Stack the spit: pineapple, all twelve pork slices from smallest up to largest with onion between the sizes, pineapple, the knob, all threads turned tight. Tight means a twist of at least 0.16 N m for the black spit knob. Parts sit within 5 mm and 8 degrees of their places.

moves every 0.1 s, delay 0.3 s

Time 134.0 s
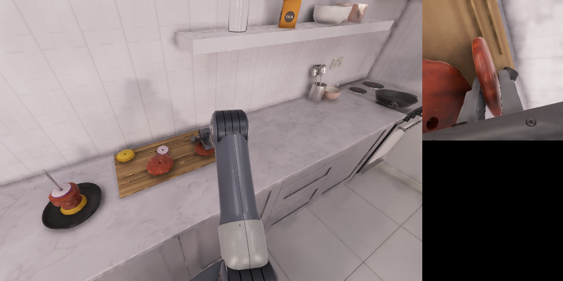C540 R486662453461554575475416548019e516573348

R503485496512500506500
R504485495512500506500
R503487495510500505500
R503489495507500504500
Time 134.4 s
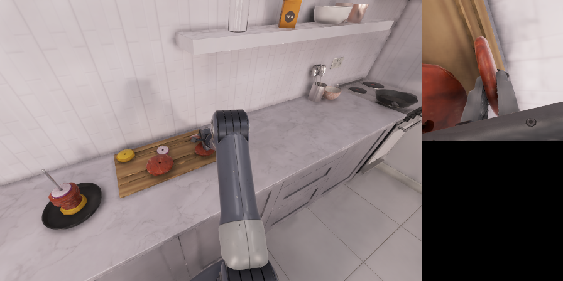C540 R485659452458543580480410539013e516573348

R502492496504500502500
R501497498502500500503
hold
hold
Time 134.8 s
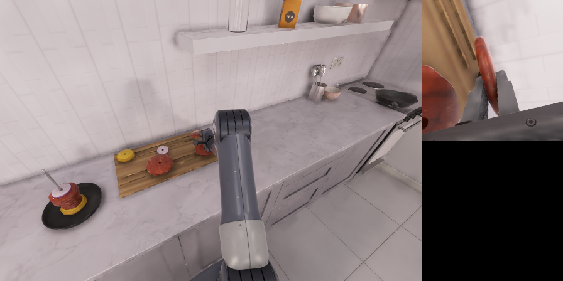C540 R486654451456528585487404525013e518572348

R500498499500500501497
hold
hold
R496487495501501500500
